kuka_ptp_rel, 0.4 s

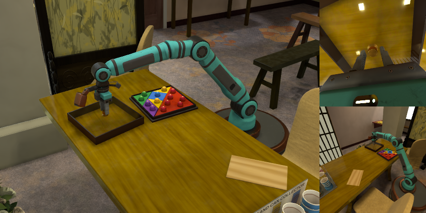R joints 14 35 64 0 81 -11, 963 -225 74, 0 1 -100, 5 100 1, 41. Base. Camera 1700 1205 1041, -53 -68 -51, -79 61 0

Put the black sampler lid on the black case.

PTP_REL {A1 0.01, A2 0.10, A3 0.53, A4 0.00, A5 -0.63, A6 -0.01}
